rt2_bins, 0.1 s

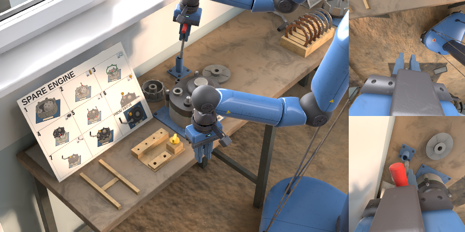R 635 -206 184, 12 1 -99, -99 -8 -12, 10. L 441 355 187, 0 0 -100, -74 -67 0, 19. Base. Camera 245 1430 1402, 18 -70 -70, -97 -25 0

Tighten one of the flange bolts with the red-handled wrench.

0 125 132 130 128 128 169 255 128 128 128 128 128 128 205 128 128 128
